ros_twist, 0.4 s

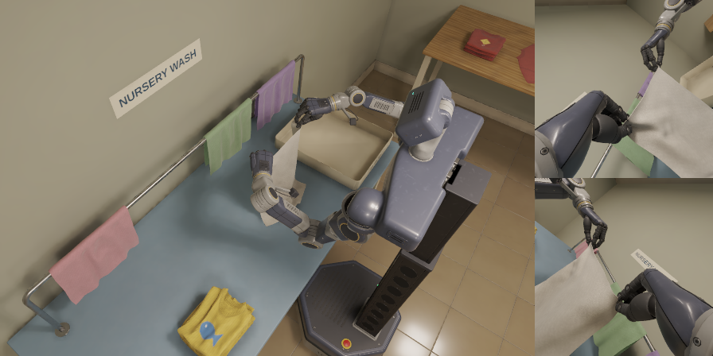R 494 -123 1164, 52 41 -75, 34 71 62, 0, tips 16 39 125, 25 49 125, 4 46 125, -10 43 56, -22 42 51. L 493 125 1165, 53 -40 -74, -34 70 -62, 0, tips 15 -39 125, 25 -50 126, 3 -44 124, -10 -43 56, -22 -42 51. Base. Camera -19 852 2218, 34 -51 -79, -81 -58 3

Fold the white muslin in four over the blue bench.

right_twist: {linear: {x: -0.108, y: 0.001, z: 0.081}, angular: {x: 0.06, y: -0.06, z: -0.05}}
right_gripper: {position: 0.000}
right_thumb: {thumb_x: 0.000, thumb_y: 0.000, thumb_z: 0.000}
right_index: {index_x: 0.000, index_y: 0.000, index_z: 0.000}
right_middle: {middle_x: 0.000, middle_y: 0.000, middle_z: 0.000}
right_ring: {ring_x: 0.000, ring_y: 0.000, ring_z: 0.000}
right_little: {little_x: 0.000, little_y: 0.000, little_z: 0.000}
left_twist: {linear: {x: -0.107, y: 0.000, z: 0.081}, angular: {x: -0.04, y: -0.06, z: 0.04}}
left_gripper: {position: 0.000}
left_thumb: {thumb_x: 0.000, thumb_y: 0.000, thumb_z: 0.000}
left_index: {index_x: 0.000, index_y: 0.000, index_z: 0.000}
left_middle: {middle_x: 0.000, middle_y: 0.000, middle_z: 0.000}
left_ring: {ring_x: 0.000, ring_y: 0.000, ring_z: 0.000}
left_little: {little_x: 0.000, little_y: 0.000, little_z: 0.000}
cmd_vel: {linear: {x: 0.000, y: 0.000}, angular: {z: 0.000}}
